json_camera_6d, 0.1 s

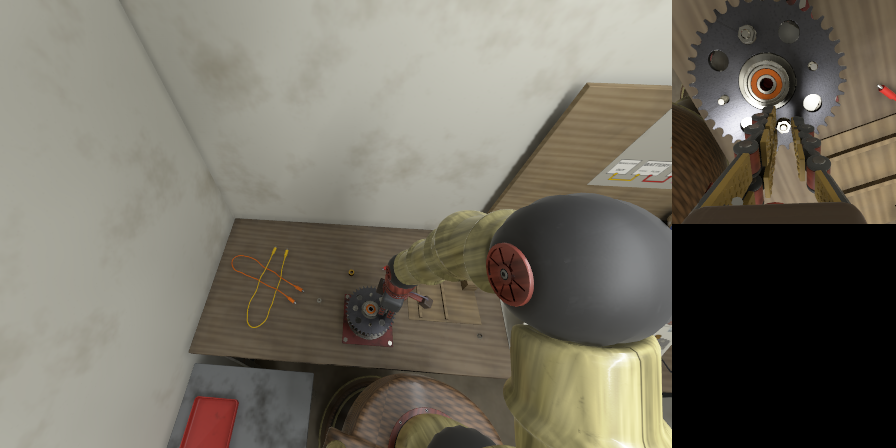R 157 263 840, 0 57 82, 40 -75 52, 16. Base. Camera 976, 0 -57 -82
{"arm": {"position": [0.157, 0.263, 0.840], "rotation": [-0.915, -0.330, 0.233, 0.404, -0.753, 0.520], "gripper": 0.016}, "base": [0.000, 0.000, 0.000]}

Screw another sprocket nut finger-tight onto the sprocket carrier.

{"arm": {"position": [0.157, 0.262, 0.840], "rotation": [-0.960, -0.228, 0.164, 0.281, -0.789, 0.546], "gripper": 0.027}, "base": [0.000, 0.000, 0.000]}
